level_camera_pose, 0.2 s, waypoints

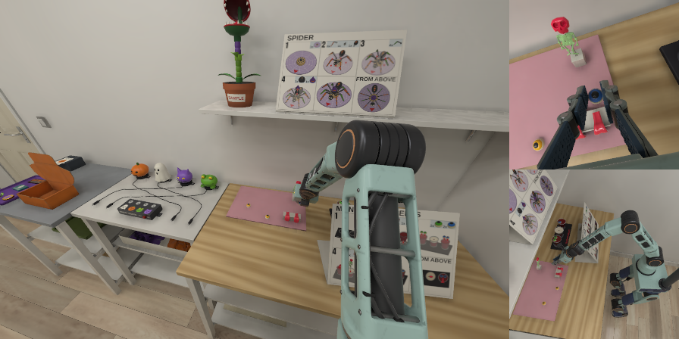R 238 584 662, 13 79 60, 97 3 -25, 23. Base. Head 5 31. Camera 698, 0 52 86, 100 0 0
R560646415513579560597503475023 B500500500 E500500

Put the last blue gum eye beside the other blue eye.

R573644415522579557592503460018 E500499
